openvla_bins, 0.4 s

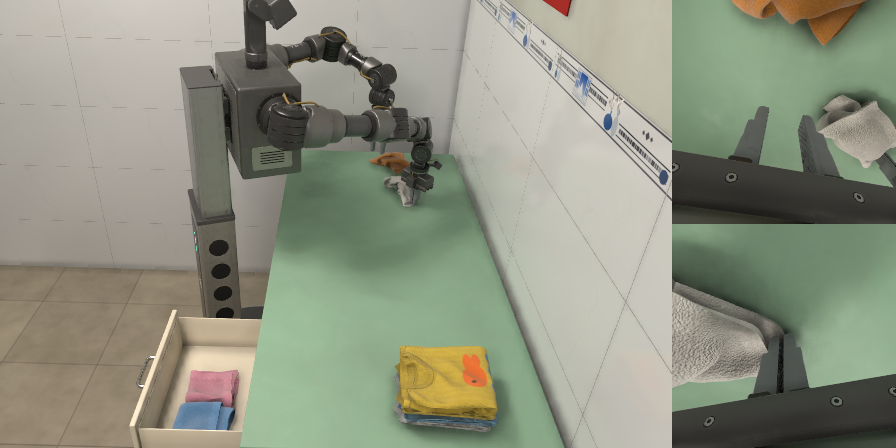R 282 -81 2118, -7 83 56, 69 44 -57, 2. L 160 -287 2236, -3 85 53, 81 34 -48, 32. Base. Camera 1838, 3 -85 -53

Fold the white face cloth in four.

134 111 112 128 128 128 0 128 128 128 128 128 128 75 128 128 128
